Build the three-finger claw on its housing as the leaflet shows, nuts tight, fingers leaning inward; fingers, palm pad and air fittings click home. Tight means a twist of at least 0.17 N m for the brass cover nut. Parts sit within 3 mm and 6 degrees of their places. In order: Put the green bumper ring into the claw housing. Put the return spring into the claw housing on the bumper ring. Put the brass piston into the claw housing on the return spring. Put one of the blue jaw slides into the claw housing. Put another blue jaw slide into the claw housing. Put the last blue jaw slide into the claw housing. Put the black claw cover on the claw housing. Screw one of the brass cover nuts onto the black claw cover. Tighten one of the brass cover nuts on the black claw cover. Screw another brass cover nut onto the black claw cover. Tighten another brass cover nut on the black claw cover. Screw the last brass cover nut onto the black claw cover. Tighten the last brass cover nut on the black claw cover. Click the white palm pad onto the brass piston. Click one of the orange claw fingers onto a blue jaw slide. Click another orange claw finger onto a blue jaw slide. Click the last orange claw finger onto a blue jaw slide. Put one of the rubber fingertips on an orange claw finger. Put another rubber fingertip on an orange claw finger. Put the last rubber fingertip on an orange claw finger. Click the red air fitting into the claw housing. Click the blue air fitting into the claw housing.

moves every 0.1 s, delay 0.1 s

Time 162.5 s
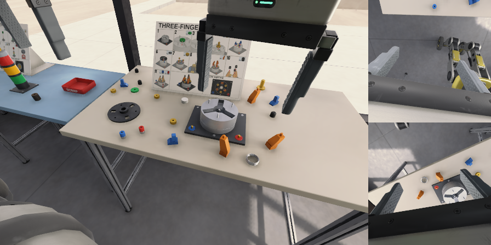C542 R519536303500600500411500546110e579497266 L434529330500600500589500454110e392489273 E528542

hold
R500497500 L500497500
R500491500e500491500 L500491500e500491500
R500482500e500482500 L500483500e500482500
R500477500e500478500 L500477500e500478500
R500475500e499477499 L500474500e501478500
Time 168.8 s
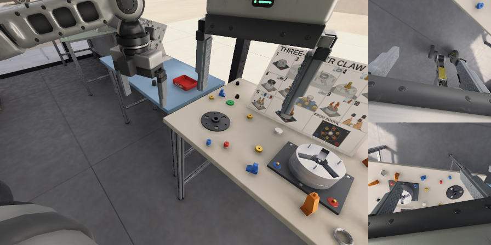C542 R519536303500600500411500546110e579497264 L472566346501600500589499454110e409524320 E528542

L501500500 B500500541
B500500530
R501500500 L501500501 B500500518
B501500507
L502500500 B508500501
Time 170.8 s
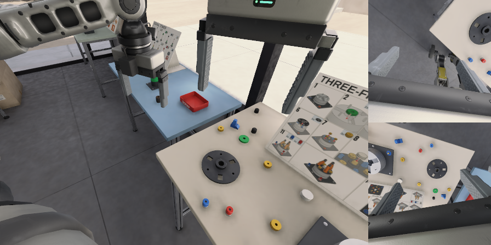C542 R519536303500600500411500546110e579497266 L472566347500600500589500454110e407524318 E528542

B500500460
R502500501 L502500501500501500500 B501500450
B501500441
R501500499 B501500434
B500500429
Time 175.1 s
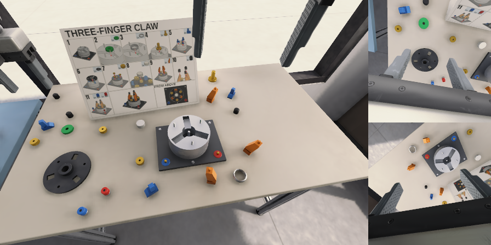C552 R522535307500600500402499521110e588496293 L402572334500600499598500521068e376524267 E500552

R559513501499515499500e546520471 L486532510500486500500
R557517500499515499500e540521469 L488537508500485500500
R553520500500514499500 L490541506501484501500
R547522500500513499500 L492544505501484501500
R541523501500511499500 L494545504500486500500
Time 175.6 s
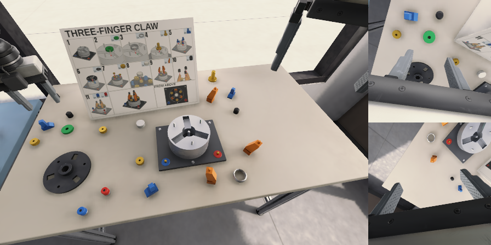C552 R550543307500600500410499544110e613508276 L396590338500600500589500545061e377529269 E500552

R536527501500510500500 L496544503500488500500
R533531500500509500500 L498540501501491500500e504510507
R527534500500507499500 L499531500501494500500
R521536500500506499500 L499520500
R515538501500505500500 L500510501500499500500
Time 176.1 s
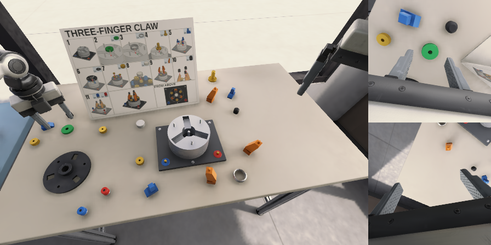C552 R571561307500600500421500561110e623520262 L393614339500600500578500563061e379535272 E500552

R511538500500505500500
R506532500500504500500
R502522500
R501511500500501500500
hold
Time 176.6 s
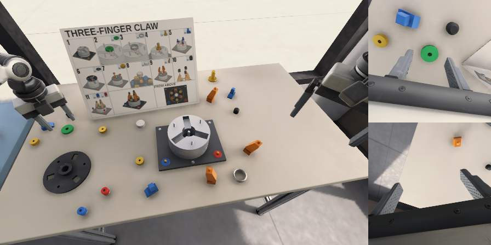C552 R575578307500600500425500566110e626526256 L394615340500600500577500563061e379536273 E500552

R500500500
hold
L500501499
L502505498
L503509497
L503511498
L501511500
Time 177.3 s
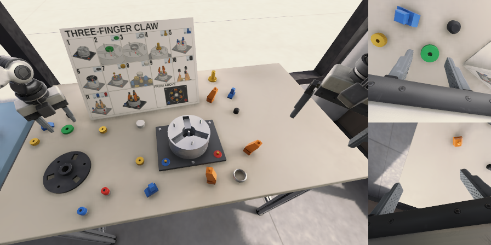C552 R575578307500600500425500566110e626526256 L394617339500600500577500563061e379537273 E500552

L500510500
L500508500
L500505500
L500503500
hold
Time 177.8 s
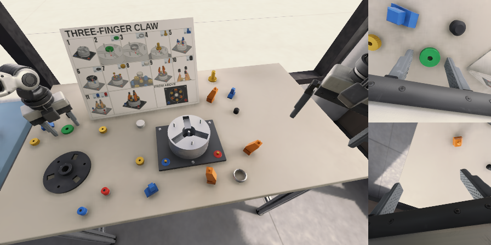C552 R575578308500600500425500566110e626526256 L395622339500600500577500563061e380539274 E500552

hold
L500500500500499500470
hold
hold
hold
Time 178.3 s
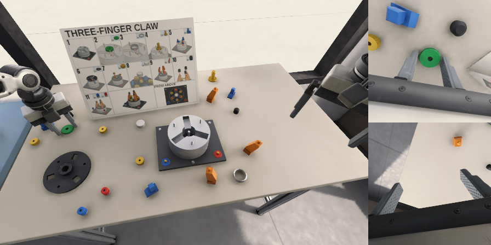C552 R575578308500600500425500566110e626526256 L395622339500600500577500564037e380539274 E500552

hold
hold
L500490500500501500493
L502480500500501500504
L507473499500502500500
L512470498500504500500
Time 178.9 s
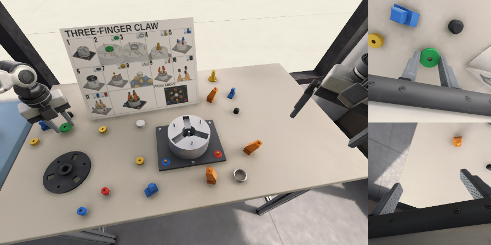C552 R575578307500600500425500566110e626526256 L395618339500600500577500563035e380538273 E500552

L520470498500506500500
L528474497500507500500e500490501
L535478495500508500500e502489505
Re499496500 L540481495499510499500
L546483494499512499500
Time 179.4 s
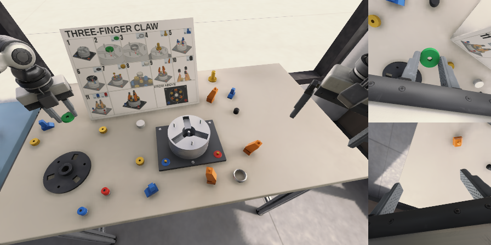C552 R575578308500600500425500566110e626527256 L405604337500600501583500555035e379532272 E500552

L551485494500515500500
L554489493500517500500
L556491493500519500500
L557494493500520500500
L556496493500521500500e526497528
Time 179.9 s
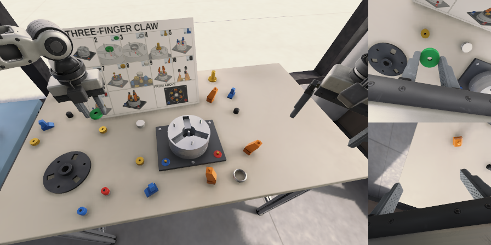C552 R575578308500600500425500566110e626525256 L436595334500600501596500526035e386530283 E500552

L556497493500520499500e531496527
L556497493500519499500
L556499493500518500500
L557500493500517500500
L557501493500514500500
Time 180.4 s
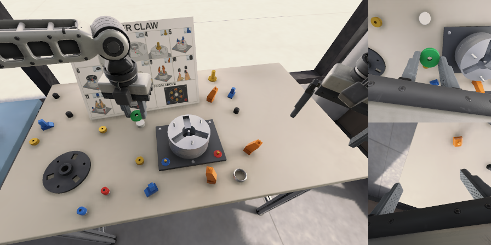C552 R575578307500600500425500566110e626525256 L467593330500600500599500489035e403529298 E500552

L556502493500512499500e545500519
L551505494500510499500
L544507495500507500500
L531510496500505500500
L517510498501503499500
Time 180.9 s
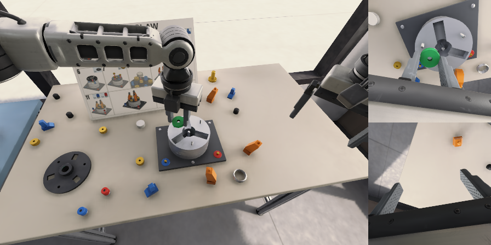C552 R575578308500600500425500566110e626525256 L496596326499600500595501468035e428531308 E500552

L507506499500502499500
hold
L500500500
hold
hold
hold
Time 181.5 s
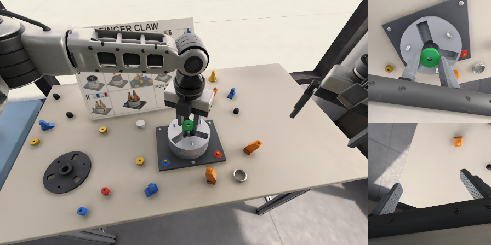C552 R575578308500600500425500566110e626525256 L501599326500600500593500464035e432533308 E500552

L501503500
L502505500
L502507500
L501507500
L500507500
L500507500
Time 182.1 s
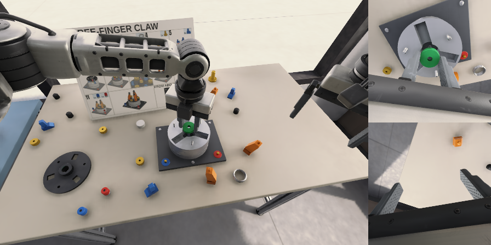C552 R575578308500600500425500566110e626525256 L502602326500600500593500464035e433535308 E500552

L500507500
L500505500
L500504500
L500503500
L500502500
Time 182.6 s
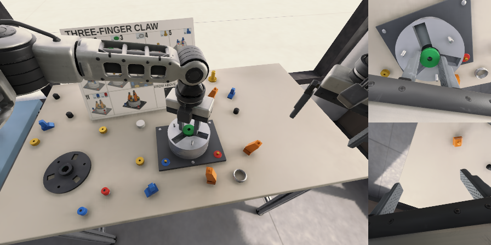C552 R575578308500600500425500566110e626525256 L502605326500600500593500464035e433537308 E500552

hold
hold
hold
L500500500500500500512
hold
hold
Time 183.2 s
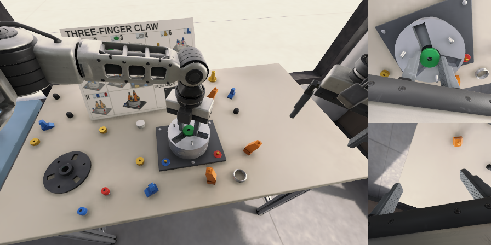C552 R575578307500600500425500566110e626525256 L502605326500600500593500464035e433537308 E500552

hold
hold
hold
hold
R490500497500498500500 L499490499500499500500
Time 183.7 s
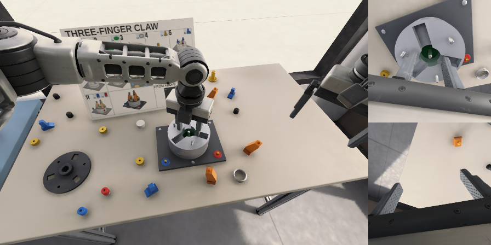C552 R575578308500600500425500566110e626525256 L502605326500600500593500464047e433537308 E500552

R479500494500496500500 L496480498500498500500
R471502492500494500500 L490474498500497500500e488483499
R466504491500492500500 L484471497500496500500e483481498
R464508490500489500500 L477472495500495501500e476482495
R466512490500488500460 L471476493500494501500
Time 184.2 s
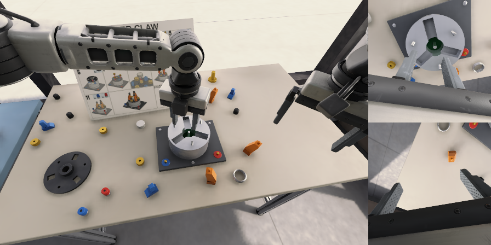C552 R563579304500600500419500559110e623524264 L498595325500600500595500469047e428531308 E500552

R469516491500486500460 L467479492500493500500
R471520492500485500462 L463482492500492500500
R475524493500485501500 L458485491499491500500
R480528494500485501500 L453487489499489500500
R484532495501486500500 L449489488500487500500
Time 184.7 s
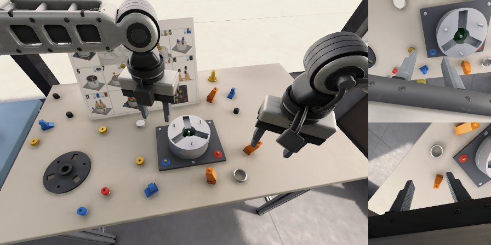C552 R547589299500600500407501536061e615525279 L478583320500600500598500482047e409525301 E500552

R486536496501487500500 L446491487500486501500e454496465
R490538498500489500500 L445493487499486501500e456496460
R494537499500491500500 L444495487499487500500e461499456
R497530499500493501500 L444497487499489500500
R499520499500496501500 L445497487500491501500
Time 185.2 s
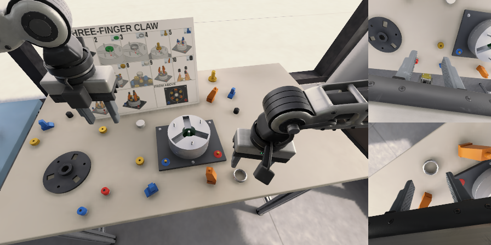C552 R540607298501600500401501515061e608534287 L452579314500600500600500506047e384523280 E500552

R500510500 L449498488500493501500
L455500489500494501500
L467501492499496501500
L479501495499498500500
L489501498500499500500
